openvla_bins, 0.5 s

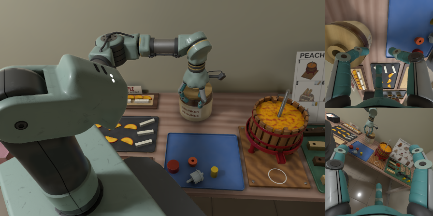R 330 193 331, -10 -41 91, 99 -4 9, 142, tips 0 -82 147, 71 41 147, -71 41 147. L 130 -33 963, 7 71 70, 40 62 -67, 52, tips 0 34 146, 29 -17 146, -30 -17 146. Base. Camera 1606, -7 -72 -70

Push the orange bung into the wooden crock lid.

128 128 128 128 128 128 255 128 128 128 128 128 128 128 128 128 119 207 89 124 92 94 96 128 129 128 129 128 129 128 128 128 128 128 128
